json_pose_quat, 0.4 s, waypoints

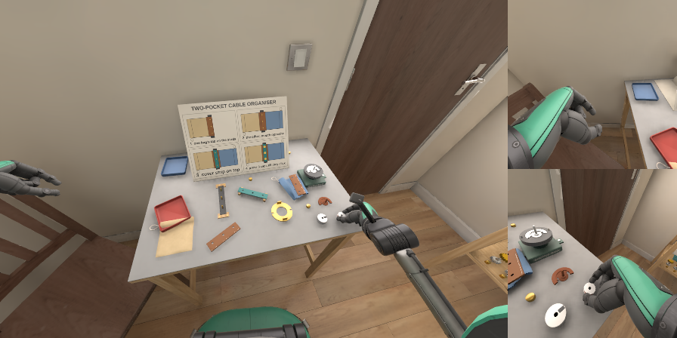R 412 -335 16, 38 28 -88, 61 -79 1, 11, tips 15 29 124, 15 66 125, 6 43 74, -10 41 65, -21 39 59. L 438 486 200, 25 -37 -89, -86 -50 -3, 11, tips 15 -28 125, 15 -65 126, 7 -44 74, -10 -40 66, -21 -39 59. Base. Camera 137 -5 543, 70 -5 -71, -6 -100 1
{"right": {"position": [0.412, -0.335, 0.016], "rotation": [0.075, -0.917, -0.315, -0.232], "gripper": 0.011, "thumb": [0.015, 0.029, 0.124], "index": [0.015, 0.066, 0.125], "middle": [0.006, 0.043, 0.074], "ring": [-0.010, 0.041, 0.065], "little": [-0.021, 0.039, 0.059]}, "left": {"position": [0.438, 0.486, 0.200], "rotation": [0.101, 0.841, -0.488, 0.209], "gripper": 0.011, "thumb": [0.015, -0.028, 0.125], "index": [0.015, -0.065, 0.126], "middle": [0.007, -0.044, 0.074], "ring": [-0.010, -0.040, 0.066], "little": [-0.021, -0.039, 0.059]}, "base": [0.000, 0.000, 0.000]}

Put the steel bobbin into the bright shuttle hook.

{"right": {"position": [0.412, -0.336, 0.020], "gripper": 0.000, "thumb": [0.016, 0.040, 0.122], "index": [0.016, 0.055, 0.122], "middle": [0.006, 0.043, 0.070], "ring": [-0.010, 0.041, 0.062], "little": [-0.020, 0.039, 0.056]}, "left": {"middle": [0.006, -0.044, 0.074]}}
